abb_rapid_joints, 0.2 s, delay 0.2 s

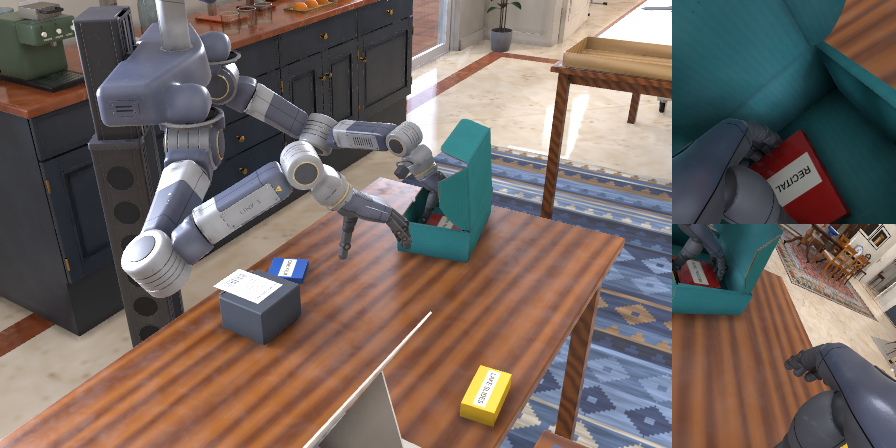R joints 94 71 -67 112 82 -75 -4, 417 -379 922, 10 3 -99, 96 26 10, 96, tips 15 -12 123, 21 106 124, 4 106 125, -12 107 122, -28 104 102. L joints 1 59 -54 60 33 -65 21, 621 -57 777, 0 0 -100, -90 43 0, 95, tips 15 10 124, 21 -99 125, 4 -100 125, -13 -99 121, -27 -94 107. Torso joints 460. Base. Camera 319 -1532 1596, 2 88 -48, 100 -4 -3
T_ROB_R: MoveAbsJ [94.3,71.0,-67.2,111.8,81.8,-75.0,-3.8], vmax, fine, tool0;
T_ROB_R: g_MoveTo 96.0;
T_ROB_R: Set_thumb [15.1,-12.4,122.9];
T_ROB_R: Set_index [21.0,106.0,124.1];
T_ROB_R: Set_middle [4.2,106.4,125.4];
T_ROB_R: Set_ring [-12.3,106.7,121.9];
T_ROB_R: Set_little [-28.3,104.0,102.4];
T_ROB_L: MoveAbsJ [0.7,58.9,-54.4,59.7,32.6,-64.9,21.4], vmax, fine, tool0;
T_ROB_L: g_MoveTo 94.7;
T_ROB_L: Set_thumb [15.0,10.2,123.6];
T_ROB_L: Set_index [20.6,-99.0,124.9];
T_ROB_L: Set_middle [3.9,-99.8,125.1];
T_ROB_L: Set_ring [-12.9,-99.3,121.2];
T_ROB_L: Set_little [-27.5,-94.0,107.1];
Set_torso [460.3];
Set_base [0.0,0.0,0.0];

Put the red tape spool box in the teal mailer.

T_ROB_R: Set_thumb [14.8,-12.6,122.9];
T_ROB_R: Set_index [21.0,106.9,124.1];
T_ROB_R: Set_middle [4.0,105.8,125.6];
T_ROB_R: Set_ring [-12.3,106.0,122.3];
T_ROB_R: Set_little [-28.0,103.9,102.4];
T_ROB_L: MoveAbsJ [0.8,58.8,-54.5,60.0,32.4,-64.8,21.6], vmax, fine, tool0;
T_ROB_L: g_MoveTo 96.0;
T_ROB_L: Set_thumb [14.9,13.0,122.3];
T_ROB_L: Set_index [20.7,-101.9,124.8];
T_ROB_L: Set_middle [3.9,-102.1,125.0];
T_ROB_L: Set_ring [-12.9,-102.4,121.1];
T_ROB_L: Set_little [-27.5,-96.0,106.1];
Set_base [0.1,0.0,0.0];
